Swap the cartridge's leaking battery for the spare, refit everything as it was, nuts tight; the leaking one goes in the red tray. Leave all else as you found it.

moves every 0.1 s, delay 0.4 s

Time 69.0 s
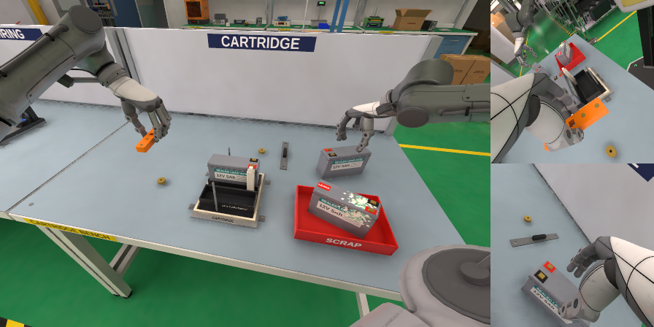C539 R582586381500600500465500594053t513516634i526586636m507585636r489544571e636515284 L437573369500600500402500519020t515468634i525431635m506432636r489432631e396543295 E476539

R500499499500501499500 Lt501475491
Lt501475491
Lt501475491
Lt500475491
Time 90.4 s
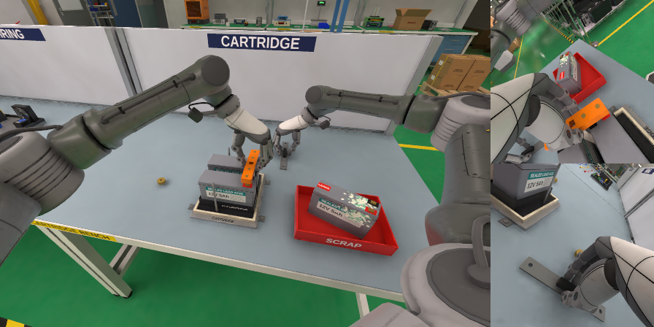C539 R539616409500600500402500518015t516534634i525566636m507565636r489569631e610547335 L505587354500600500403500524020t515469634i525432635m507432635r489432631e419552305 E476539

Rt503526490i498487494m499493496 Lt497475491m500507497
R499495499t502524491r500496498 Lt497475491
R499491499t502524491i499487495m500493497r500495498 Lt497475491
R500486499t502524491 Lt497475492
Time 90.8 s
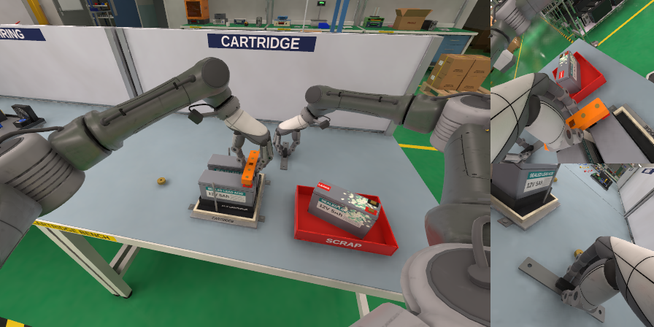C539 R539616409500600500402500518011t516535634i525562636m507562636r489563631e610547335 L505587354500600500403500524020t515469634i525432635m507432636r489432631e419552305 E476539

R500484498t502524491i498487495r500496498 Lt497475492
R500484498t502524491r500495498 Lt497475492
R499486498t502524491 Lt497475491
R499490499t502524491r501496498 Lt497475491
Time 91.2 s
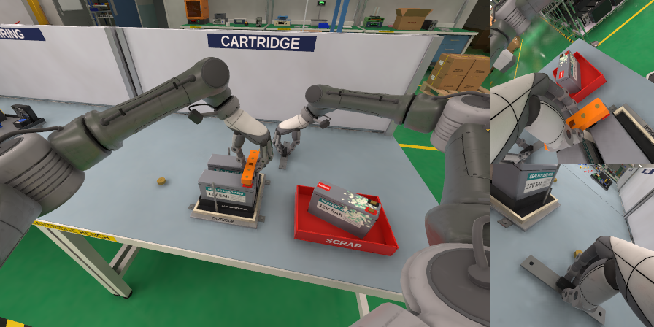C539 R539615409500600500402500518009t516537634i525562635m506561635r488560632e610547335 L505587354500600500403500524020t515469634i525432635m507432636r489432631e419552305 E476539

R499494499t502524491 Lt497475491
R499497499t502524491 Lt497475491
Rt502524491 Lt497475492
Rt502524491 Lt497475492
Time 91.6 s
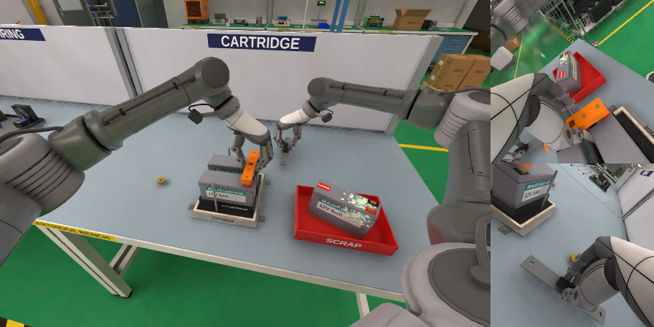C539 R539609409500600500402500518009t516537634i524562635m507561635r488560632e610545334 L505587354500600500403500524020t515469634i525432635m507432635r489432631e419552305 E476539

Rt502524491 Lt497475491
Rt502524491 L499500498t498470489i498517494m500508497r500504499
Rt501524491 L499502498500499500500t500463484i497521491m499510496r500505498
Rt501524491 L500505499500498500500t500462484
Rt501524491 L500507498t500462483i497522491m499511496
Rt501524491 L500508498t500462483
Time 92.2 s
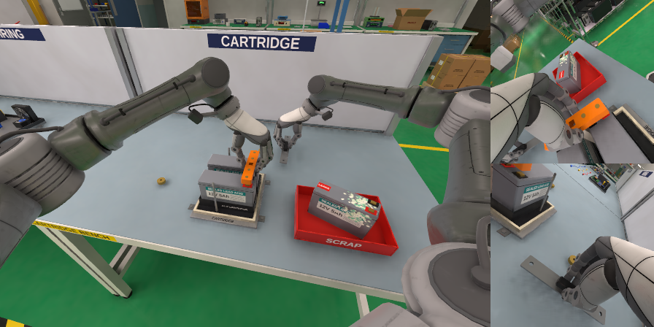C539 R539608409500600500402500518009t516537634i524562635m507561635r489560631e610544334 L505587354500600500403500524020t515469634i525432635m507432635r489432631e419552305 E476539

Rt501524491 L499508498t500462483m500511496r500504499
Rt501524491 L499512498t500462484
Rt501524491 L499514498t500462484
Rt501524491 L499516499t505461483m499512495
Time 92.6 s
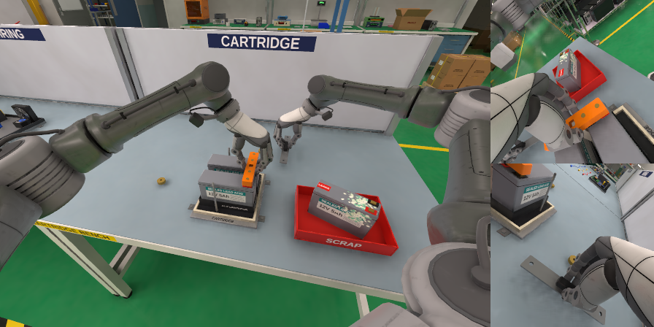C539 R539608409500600500402500518009t516537634i524562635m507561635r489560631e610545334 L505589354500600500403500523020t515468634i525432635m506432635r488433631e419554304 E476539

Rt501524491 L499516499t505461483i496521492
Rt501524491 L499515499t505461483
Rt501524491 L499509499t505461483
Rt501524491 L499503499t505461483
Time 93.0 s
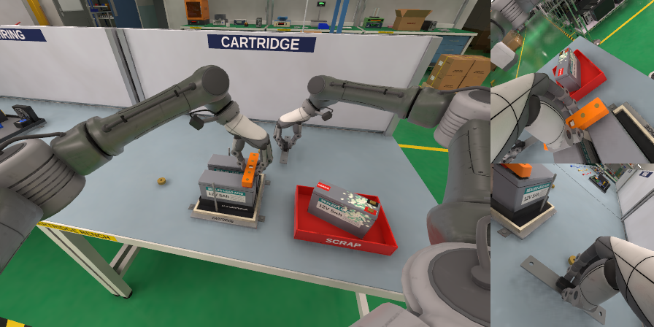C539 R539608409500600500402500518009t516537634i524562635m507561635r489560631e610545335 L505590355500600501403500522019t515468634i526433635m507433635r488433631e418555305 E476539

Rt501524491 L499499499t505461483r500505499
Rt501524491 L499496499t505461483
Rt501524491 L499495499t505461483
Rt501524491 L499495499t505461483r501506498
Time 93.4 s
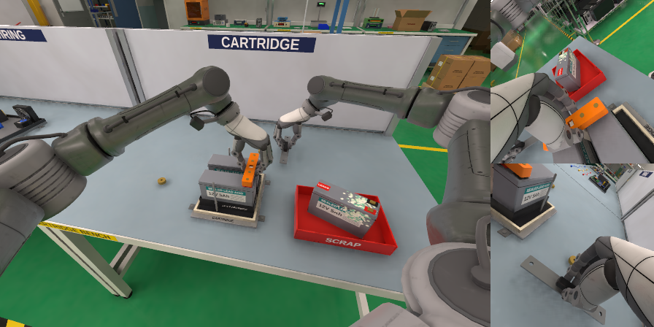C539 R539608410500600500402500518009t516537634i524562635m507561635r489560631e610545335 L505590355500600501403500523019t515469634i523433635m506433634r488433631e419555305 E476539

Rt501524491 Lt505461483m500513495
Rt501524491 Lt505461483i499522491
Rt501524491m500494498 Lt505461483r500506498
Rt501524491 Lt505461483
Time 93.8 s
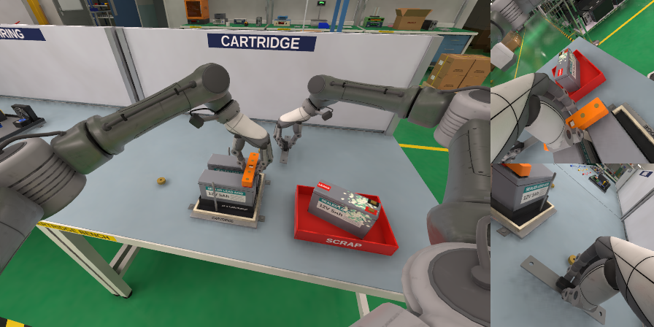C539 R539608409500600500402500518009t516537634i524562635m507561635r489560631e610545334 L505589354500600500403500523020t515468634i523432635m506432635r488433632e419554304 E476539

Rt501523491 Lt503470489i497517494m500510496r500505498
Rt501523491 L499496498t501489498i498506499m500503499r500502500
Rt501523491 L499497498t500501500i499500500m499500500r500499500
Rt501523491 L499498498i500499500m500499500
Rt501523491r500495498 Lt500500499r500499499
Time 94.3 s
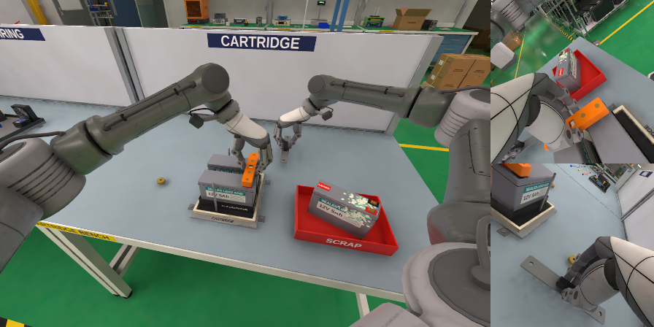C539 R539608409500600500402500518009t516537634i524562635m507562635r489560631e610544334 L505589354500600500403500523020t515468634i526432635m506432635r489433631e419554304 E476539

Rt501523491 Lt500500499i500500499m500499499r500499500
R499497498t501523491 Lt500502499i500498499m500497499r500497500
R496490495t500523491 Lt499506500i500493500m500493500r500493500
R491481491t500523491 L500497498t499508500i499490500m500491500r500491500
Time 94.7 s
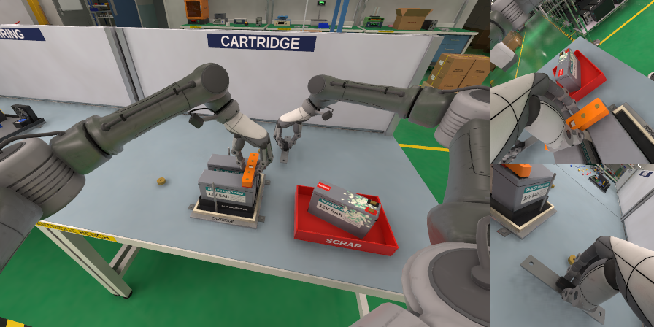C539 R539608409500600500402500518009t516537634i524562635m507562636r489560631e610544334 L505589354500600500403500523024t515471635i525430636m506431636r489431632e418554304 E476539

R485469485t500523491 L500490498t499507500i499491500m500492500r500491500
R480460481500499500500t500523491 L498482498t500499500i499500500m500499500r500499500e502487501
R477455478t500523491i498488495 L491478500500497500500i500503500m500502500
R475456476500499500500t500523491e497482499 L482480502500494500500m500503500
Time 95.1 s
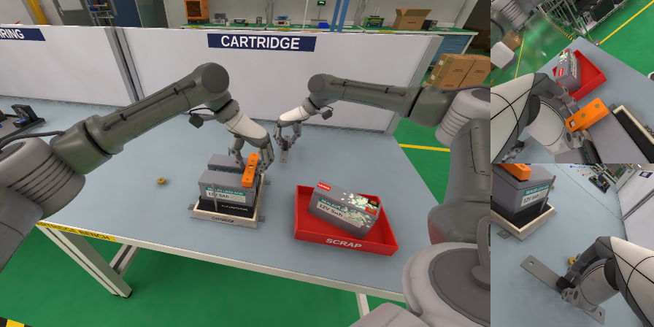C539 R538606408500600500402500518009t516537634i524562635m507561636r489560631e610544334 L505589354500600500403500523033t514475634i526425635m507425635r489426632e419554304 E476539

R471466473t500523491e497486500 L468487506500490500500
R466479469500499500500t500523491i499487495e495490502 L457495508500487499500
R462490465t500523491 L449499509500484499500
R459495462500498500500t500523491 L447500510500483500500
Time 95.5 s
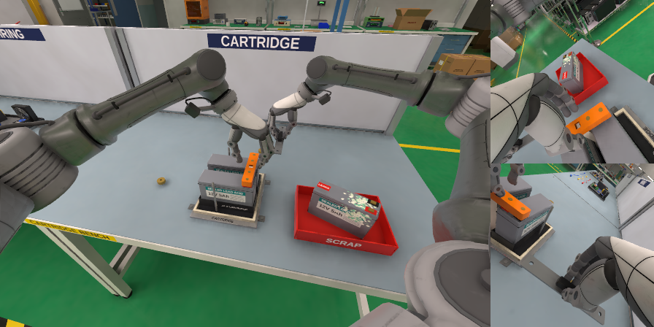C539 R531593402500600500401500517009t516537634i524562635m507561636r489560631e611538332 L504583354500600500402500521038t514476634i525422635m506422635r489422632e418550304 E476539

R458496461t500523491 L446499510500483501500
R459497461500498501500t500523491 L447500510500483500500
R460496461t500523491 L447504510500484500500
R459497461t500523491e481498513 L447509510500484500500e472504481
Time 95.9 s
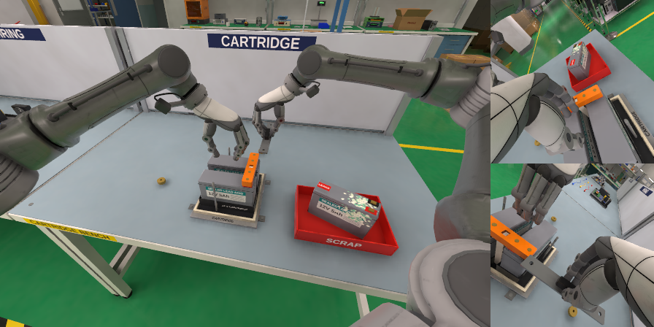C539 R516583388500600500401500516009t516537634i525562635m507562636r489560631e611533332 L486580358501600500400501501036t514475634i525423635m506423635r489423632e405549300 E476539

R460497462500499500500t500523491r500494497 L449516509500484501500
R462497465500498500500t500523491 L452522508501485501500
R471497473t500523491 L456529508501486500500
R481498482t500523491r500495498 L459533508500487500500
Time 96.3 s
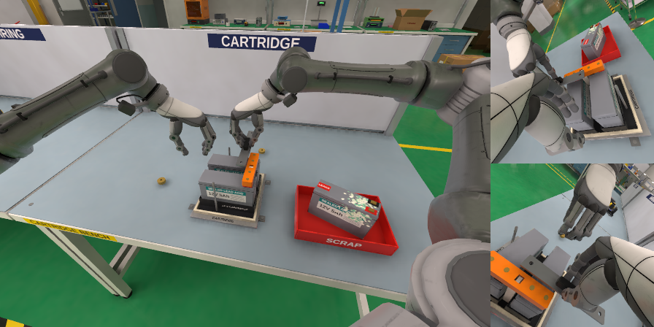C539 R500582373500600500401500514009t516537634i525562635m507562636r489560631e606533336 L464582363500600500403500477036t514475634i525423635m506423635r489423632e391551292 E476539

R491498490t500523491i498488496 L463533507500488500500
R496499495t500523491 L468529506500489501500
R499498498t500523491m499493497 L476521504501492501500
Rt500523491 L484513502501495500500
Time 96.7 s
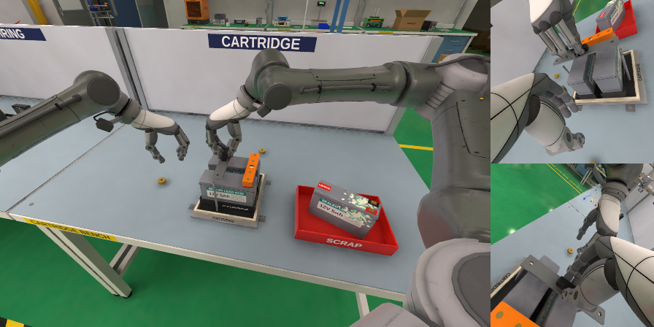C539 R486582361500600501401500512009t516537634i525562635m507561636r489560631e598532341 L445592367501600500410501457036t514475634i525423635m506423635r489423632e381555284 E476539

Rt500523491 L492506500
Rt500523491
Rt500523491 L500499499
Rt500523491
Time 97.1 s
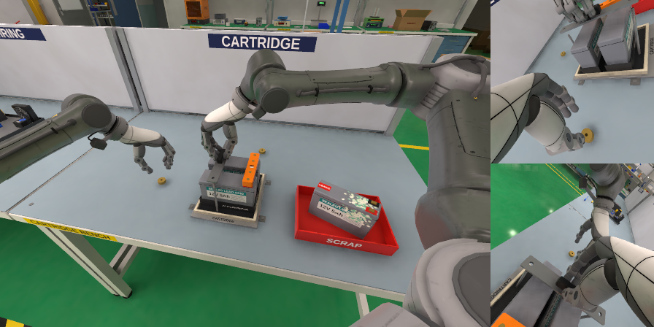C539 R485582359500600500401500512009t516537634i525562636m507562636r489560631e597533342 L434602370500600500416500446036t514475634i525423635m506423635r489423632e376561279 E476539

Rt500523491
Rt500523491
Rt500523492
Rt500523492
R500499499t500523491
R501499499t500523491
Rt500523491
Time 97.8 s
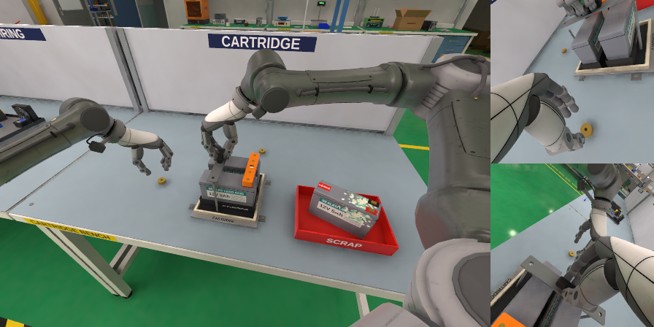C539 R485582359500600500401500512009t516537634i525562636m506561636r489560631e597533342 L432604370500600500417500445036t514475634i525423635m506423635r489423632e375563278 E476539

R500499498t500523491
Rt500523491
Rt500523491i498487495
R499500499t500523491 L499504499
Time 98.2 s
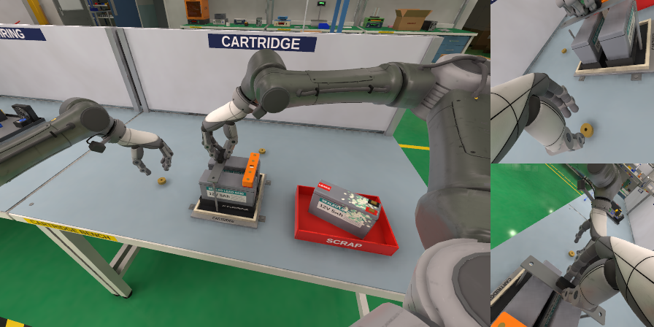C539 R485582359500600500401500512009t516537634i525562636m506561636r489560631e597533342 L432604370500600500417500445036t514475634i525423635m506423635r489423632e375563278 E476539

R499504498500499500500t500523491 L498512500
R499506498t500523491 L498520501
R499507498t500523491 L499525501e504511502
R500505499t499523491 L500524499t500498500i500503500m500503500r500504500
R500504498t499523491 L500517499t501495500i500506500m500507500r500508500
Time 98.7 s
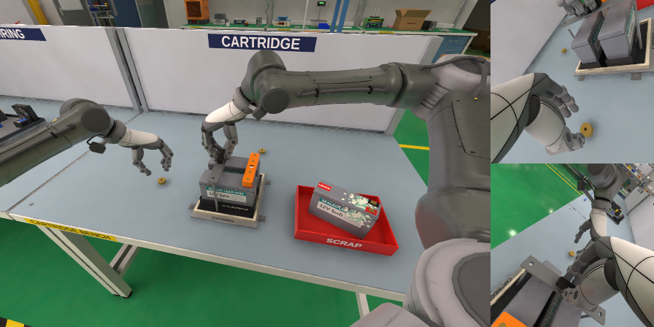C539 R485582359500600500401500512009t516537634i525562636m506561636r489560631e597533342 L432605370500600500417500445036t514475634i525423635m506423635r489423632e375563278 E476539

R500502498t499523491 L500509498t501492500i500509500m500510500r500510500
R500501498t499523491 Lt502490500m500505500r500506500
R500500499t499523491 L500500499500499500500t500497500i500505500m500505500r500504500
Rt499523491 Lt500502500i500501500m500501500r500503500
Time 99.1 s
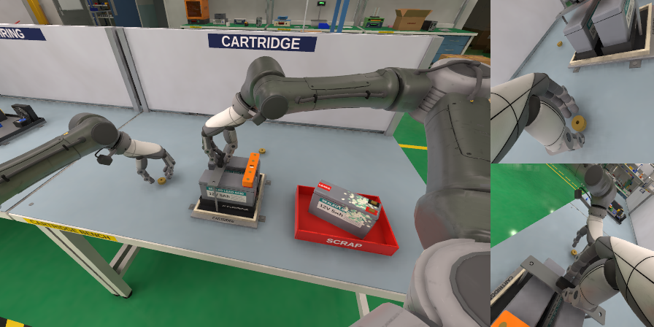C539 R485585359500600500401500511009t516537634i525562636m506561636r489560631e597534342 L431614371500600500417500445035t514475634i525424635m506424635r489424632e376567278 E476539

Rt499523491 L500499499t500493498i499506498m500503499r500504500
Rt499523491 Lt502481494i498510496m500505497
Rt499523491 Lt502475491i498512495m500506497
Rt499523491 Lt502478492i499513496
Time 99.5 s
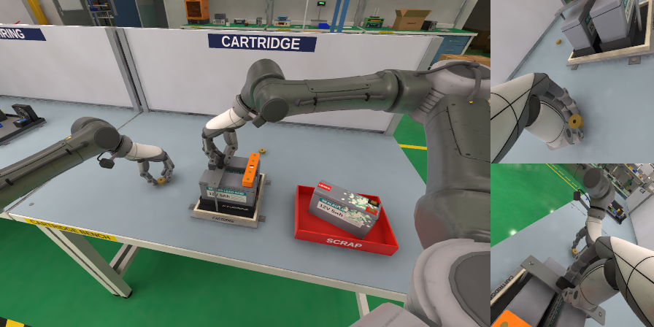C539 R485586359500600500401500511009t516537634i525562636m506561636r489560631e597535342 L431617371500600500417500444019t516467634i525431636m506432635r489433632e376569277 E476539

Rt499523491 L500497498t502478493i499515496m500507498r500501500
Rt499523491 L500494498t501479493i498515495
Rt499523491 L500490499t501479493
Rt499522491 L500486499t501479493m499508497
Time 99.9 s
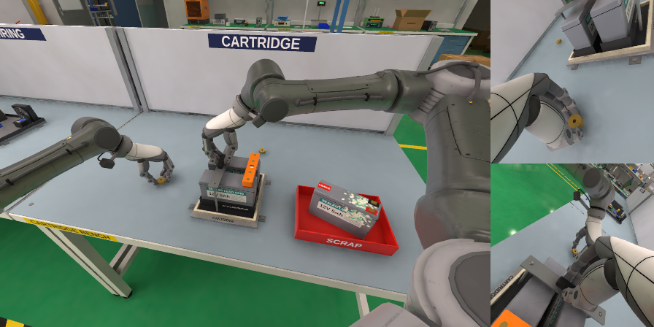C539 R485586359500600500401500511009t516537634i525562636m506561636r489560631e597535342 L431617371500600500417500444016t516465633i525432635m507434635r489437632e376569277 E476539

Rt499522491m500494497 L500484499t501479492
Rt499522491 L499485499t501478492
Rt499522492 L500488499t501478492m500507497
Rt499522492 L500493499t501478492
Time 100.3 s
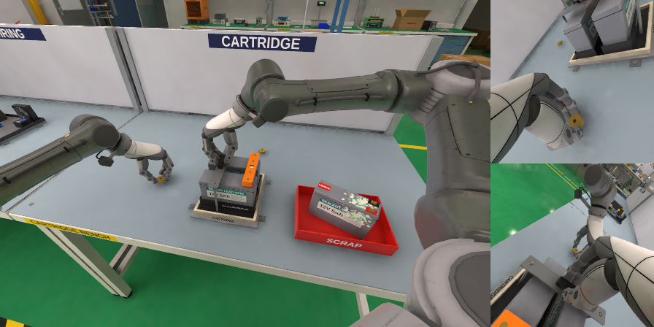C539 R485586359500600500401500511009t516537634i525562636m506561636r489560631e597535342 L431615371500600500417500444016t516465633i525432635m507434635r489438632e376568277 E476539

Rt499522492 L500497498500501500500t501478492
Rt499523492 Lt501478492
Rt499523491 L500499499t501478492
Rt499523491 Lt501478492
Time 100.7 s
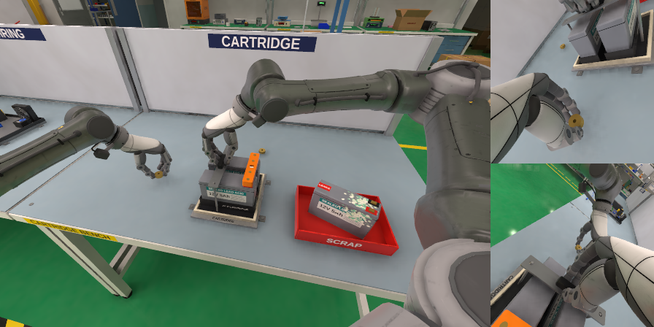C539 R485586359500600500401500511009t516537634i525562636m507561635r489560631e597535342 L431609371500600500417500444016t516466633i525432635m506435635r489438632e376565278 E476539

Rt499523491r500495497 Lt501478492
R500500499t499523491 Lt501478492
R500503499t499523491 Lt501478492
R500506499t499523492r500496498 Lt501479492
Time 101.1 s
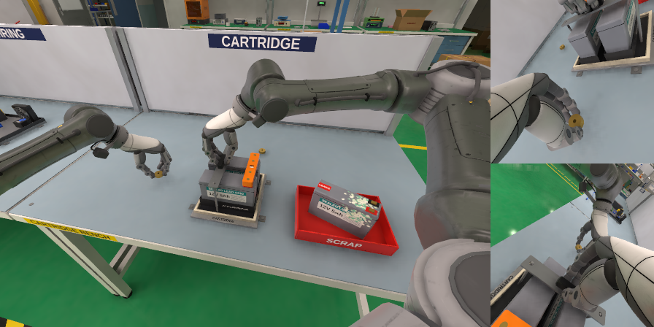C539 R485586359500600500401500511009t516537634i525562636m507561635r489560631e597535342 L431609371500600500417500445016t516466633i525432635m506435635r489438632e376565278 E476539

R499507498t499523492 Lt501479492
R499505498t499512497i499494498m500497499r500498499 Lt501479492
Rt500500499i500499500m500499500r500499500 Lt501479492
R500500499t500500499i500501500m500501500r500501500 Lt501479492
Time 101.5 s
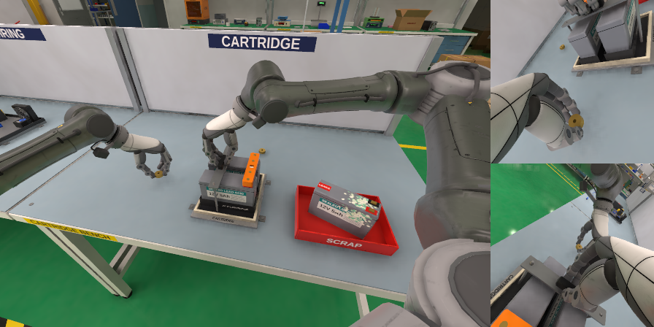C539 R485587359500600500401500511009t516537634i525562636m507561635r489560630e597535342 L431609371500600500417500445016t516466633i525432635m506435635r489438632e376565278 E476539

Rt500500499 Lt500479493
Rt500501500i500501500m500501500r500501500 Lt500479493
Rt500499500i500501500m500502500r500502500 Lt500479493
Rt499496500i500506500m500506500r500505500 Lt500478492
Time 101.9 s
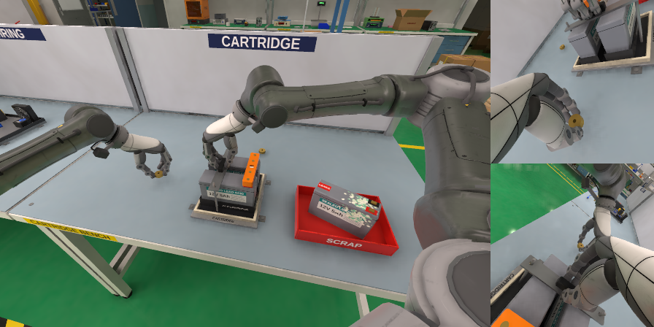C539 R484589359500600500401500511011t516535634i525563636m507562636r489560631e597537343 L431609371500600500417500445016t516466633i525432635m506435635r489438632e376565278 E476539

Rt499492500i500509500m500512500r500510500 Lt500478492m500506497
Ri500508500m500509500r500510501 Lt500478492
Rt499497501r500507501 Lt500478492
Lt500478492
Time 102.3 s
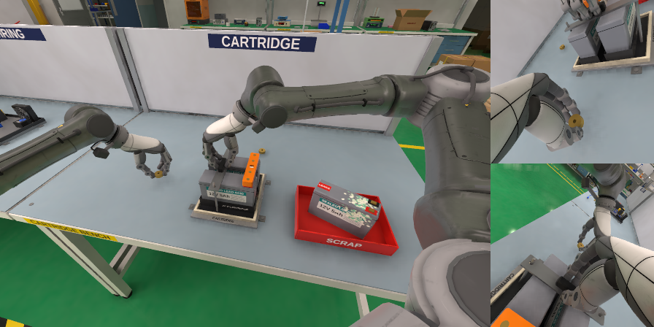C539 R484589359500600500401500511014t516534634i525564636m507564636r489562631e597537343 L431609371500600500417500445016t516466633i525432635m506435635r489438632e376565278 E476539

Rt500501500 Lt500478492
Rr500501500 Lt500479492
R500494498 Lt500479492
R500485498 Lt500479492
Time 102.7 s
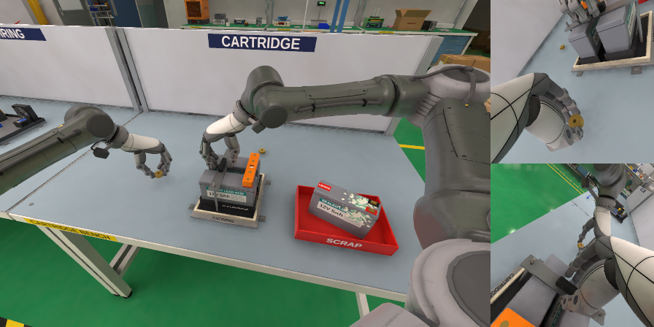C539 R484589359500600500401500511031t515527634i525573636m507574636r489573631e597537343 L431609371500600500417500445016t516466633i525432635m507435635r489438632e376565278 E476539

R502478503500499500500t500497500i500503500m500502500r500503500 Lt500479493
R506478510500496500500m500503500 Lt500479493
R513483520500492500500 Lt500479493
R520491532500488500500 Lt500479493
R525497541500485500500e498504502 Lt500478492
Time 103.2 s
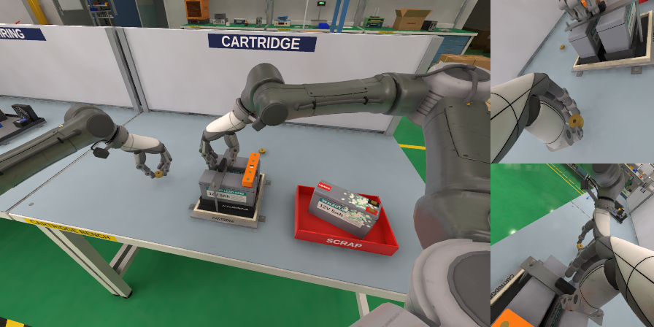C539 R485587359500600500401500511030t515528634i525573636m507574636r489574631e597536342 L431609371500600500417500445016t516466633i525432635m507435635r489438632e376565278 E476539

R527500544500484500500e493505505 Lt500478492
R527501545500483500500e489511508 Lt499478492
R527505545500483499500e482514512 Lt499479493
R527511545501483499500 Lt499479493
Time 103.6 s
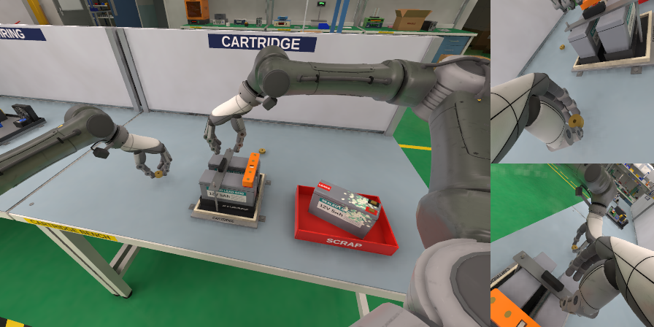C539 R489581367500600500400500501035t514525634i525576636m507577636r489577632e598534341 L431609371500600500417500445016t516466633i525432635m507435635r489438632e376565278 E476539

R526519543501484499500 Lt499479493
R524526540501485499500 Lt499478493
R522532537501486499500 Lt499478492
R520533534501487499500 Lt499478492
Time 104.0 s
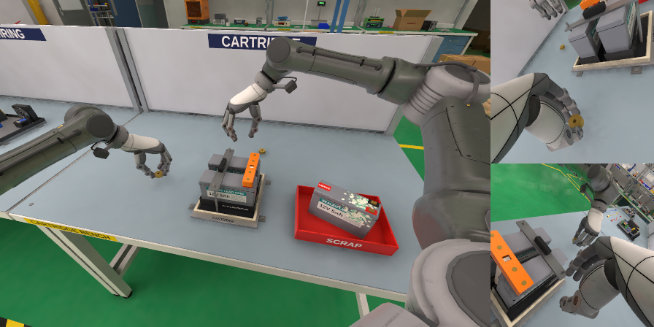C539 R500582386499600499402499478036t514525634i525576636m507577636r489577632e595537343 L431609371500600500417500445016t516466633i525432635m507435635r489438632e376565278 E476539

R518532530501488499500 Lt499478492
R515527524501491498500 Lt499479492
R510519516501494498500 Lt499479492
R506510508501496498500 Lt499479492
